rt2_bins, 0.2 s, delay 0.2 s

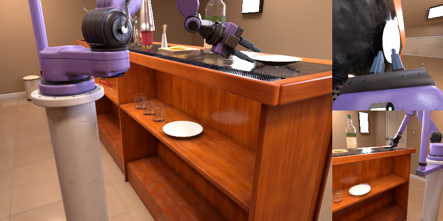R 544 -64 1035, 83 -32 -46, 43 -17 89, 24. Camera -70 -632 1126, 45 83 -32, 88 -48 -2

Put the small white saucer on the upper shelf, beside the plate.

0 136 125 128 128 128 128 190
